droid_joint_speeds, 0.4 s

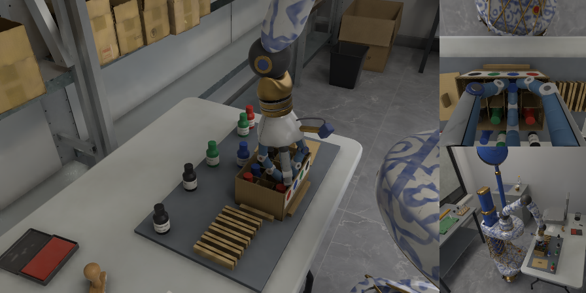R joints -7 44 5 118 -8 29 -54, 401 62 644, -19 -5 -98, 29 95 -11, 15, tips 0 -15 146, 13 8 146, -14 8 146. Torso joints 412. Base. Camera 90 579 1147, 56 -59 -59, -73 -68 -3

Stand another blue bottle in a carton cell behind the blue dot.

[0.00, 0.00, 0.00, -0.01, 0.00, 0.00, 0.00, 0.85, 0.000, -0.013, 0.003, 0.016, 0.009, 0.004, -0.016, 0.010, 0.002, 0.000, 0.000, 0.000, 0.000]
